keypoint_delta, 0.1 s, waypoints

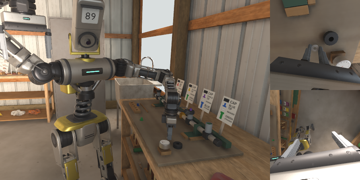R -338 32 577, 0 100 0, -73 0 -69, 110. L 190 450 856, 0 100 0, -11 0 -99, 24. Base. Camera 499, 1 23 97, 100 -2 0

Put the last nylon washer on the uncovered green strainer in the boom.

R500500500 L529440500502500505502500495 B500500500
